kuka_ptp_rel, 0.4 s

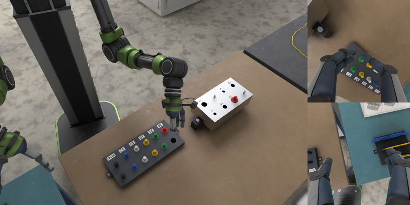R joints -1 17 105 40 -95 84, 645 -137 204, 53 2 -85, 14 -99 6, 126, tips 0 -75 146, 12 74 147, -12 74 147. L joints 26 11 101 38 -77 114, 597 399 133, 29 11 -95, 77 -61 16, 19, tips 0 19 145, 12 -17 147, -12 -18 147. Torso joints 676. Base. Camera 1017 153 896, -58 20 -79, 33 94 0

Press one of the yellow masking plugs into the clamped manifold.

R: PTP_REL {A1 0.01, A2 -0.07, A3 0.15, A4 0.01, A5 -0.05, A6 0.03}
L: PTP_REL {A1 -8.86, A2 5.69, A3 -11.00, A4 -3.95, A5 -3.20, A6 8.60}
L: GRIP(19.9)
